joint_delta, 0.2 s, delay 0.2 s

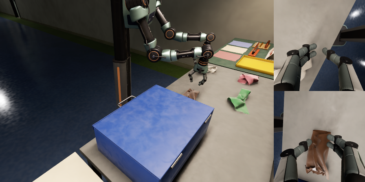R joints 18 -2 84 9 -107 12, 499 -185 912, -8 17 -98, 98 -15 -10, 40, tips 0 -29 145, 12 28 147, -12 28 147. L joints 32 -9 63 9 -106 7, 525 102 917, -23 -25 -94, -97 3 23, 15, tips 0 16 146, 12 -15 147, -12 -16 147. Torso joints 849. Base. Camera 348 -1249 1458, -21 82 -54, 97 26 0

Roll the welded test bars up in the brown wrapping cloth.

R405595617545550576499t500500500i500500500m500500500 L500500500499500500501t500500500i500500500m500500500
